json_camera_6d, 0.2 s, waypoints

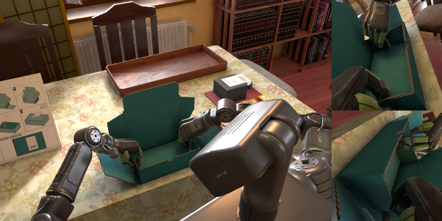R 78 114 1142, -17 38 91, -93 25 -28, 0, tips 18 38 106, 19 52 108, 6 46 61, -10 43 56, -22 42 51. L -106 193 1035, 23 82 53, -71 51 -48, 0, tips 14 -39 124, 23 -50 124, 6 -55 125, -10 -41 53, -22 -41 51. Base. Camera 1544, -5 -81 -58
{"right": {"position": [0.078, 0.114, 1.142], "rotation": [0.336, 0.889, -0.310, -0.926, 0.251, -0.284], "gripper": 0.000, "thumb": [0.018, 0.038, 0.106], "index": [0.019, 0.052, 0.108], "middle": [0.006, 0.046, 0.061], "ring": [-0.010, 0.043, 0.056], "little": [-0.022, 0.042, 0.051]}, "left": {"position": [-0.106, 0.193, 1.035], "rotation": [0.666, 0.266, -0.697, -0.710, 0.512, -0.483], "gripper": 0.000, "thumb": [0.014, -0.039, 0.124], "index": [0.023, -0.050, 0.124], "middle": [0.006, -0.055, 0.125], "ring": [-0.010, -0.041, 0.053], "little": [-0.022, -0.041, 0.051]}, "base": [0.000, 0.000, 0.000]}

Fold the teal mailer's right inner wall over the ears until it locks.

{"right": {"position": [0.078, 0.120, 1.146], "rotation": [0.343, 0.883, -0.321, -0.924, 0.256, -0.285], "gripper": 0.000, "thumb": [0.018, 0.033, 0.107], "index": [0.019, 0.056, 0.107], "middle": [0.006, 0.045, 0.063], "ring": [-0.010, 0.043, 0.055], "little": [-0.021, 0.041, 0.052]}, "left": {"position": [-0.103, 0.209, 1.044], "rotation": [0.663, 0.236, -0.710, -0.712, 0.491, -0.501], "gripper": 0.000, "thumb": [0.017, -0.051, 0.120], "index": [0.022, -0.046, 0.123], "middle": [0.006, -0.047, 0.121], "ring": [-0.011, -0.042, 0.056], "little": [-0.021, -0.040, 0.052]}, "base": [0.000, 0.000, -0.001]}
